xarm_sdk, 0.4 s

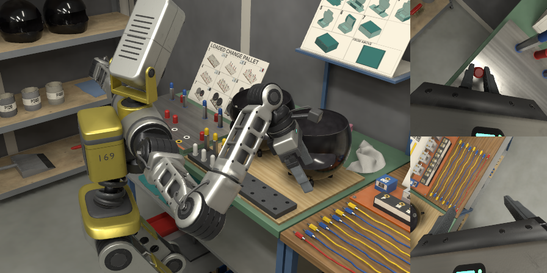R 338 -475 365, 43 -25 -87, -50 -86 0, 110. L 234 828 56, 35 37 -86, 73 -68 0, 21. Base. Camera -184 -1278 954, 29 84 -47, 94 -33 -2
right.set_servo_cartesian([337.6, -475.1, 364.9, -179.9, -29.8, -30.2])
right.set_gripper_position(850)
left.set_servo_cartesian([234.0, 827.6, 55.7, -180.0, -30.8, 46.8])
left.set_gripper_position(162)
base.move(0.0, 0.0, 0.0)

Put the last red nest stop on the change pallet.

left.set_servo_cartesian([234.1, 827.6, 43.8, -180.0, -31.0, 46.8])
left.set_gripper_position(3)
